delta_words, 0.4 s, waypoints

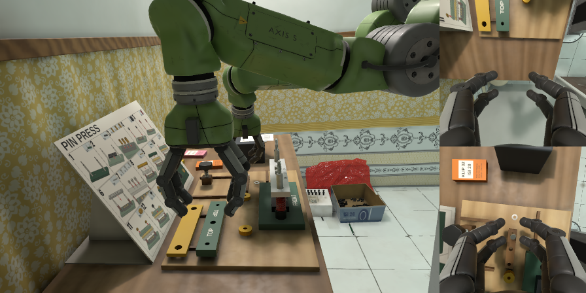R 45 335 923, -1 94 34, 100 0 1, 24, tips 18 -20 147, 18 20 147, -18 20 146, -18 -20 146. L -38 224 440, 0 100 0, 99 0 -12, 52, tips 18 34 147, 18 -34 147, -18 -34 146, -18 34 147. Base. Camera 420, -3 31 95, 100 9 0

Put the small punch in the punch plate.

R down 29 near 2 tipaway 0 open 1m500501500r500499500 L right 0 open 1t500501500i500500500m500500500r500500500 B500500500
